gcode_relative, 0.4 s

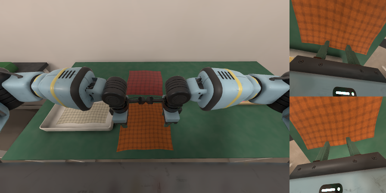R 401 -100 43, 1 1 -100, 100 3 1, 50. L 396 92 43, 0 0 -100, -100 -2 0, 50. Base. Head 0 52. Camera 198 0 480, 62 0 -79, 0 -100 0

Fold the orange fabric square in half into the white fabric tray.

T1 G91 G1 X-0.2 Y0.3 Z-21.6
T2 G91 G1 X-0.1 Y0.1 Z-21.5
